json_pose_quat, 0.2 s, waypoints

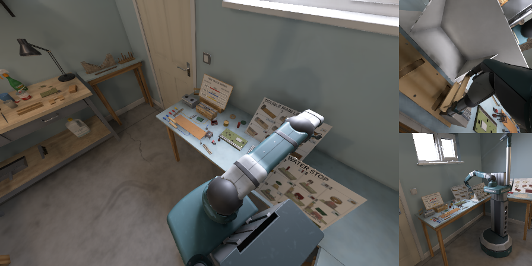R 88 -539 127, 16 4 -99, -28 96 -1, 63, tips 16 -8 124, 15 96 127, 6 45 63. Base. Camera 4 132 858, 53 -34 -78, -54 -84 0
{"arm": {"position": [0.088, -0.539, 0.127], "rotation": [0.083, -0.140, 0.987, 0.007], "gripper": 0.063, "thumb": [0.016, -0.008, 0.124], "index": [0.015, 0.096, 0.127], "middle": [0.006, 0.045, 0.063]}, "base": [0.000, 0.000, 0.000]}

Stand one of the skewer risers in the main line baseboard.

{"arm": {"position": [0.091, -0.540, 0.109], "rotation": [0.082, -0.140, 0.987, 0.003], "gripper": 0.048, "thumb": [0.017, 0.011, 0.127], "index": [0.016, 0.080, 0.129]}}
